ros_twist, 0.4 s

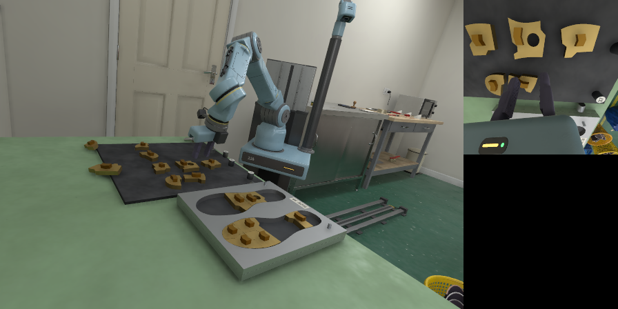R 635 -105 79, -10 -24 -97, -91 41 -1, 35. Camera 1356 172 336, -92 -25 -31, -31 94 17

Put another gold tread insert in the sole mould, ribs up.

twist: {linear: {x: 0.086, y: 0.031, z: -0.011}, angular: {x: 0.43, y: -0.29, z: -0.91}}
gripper: {position: 0.035}
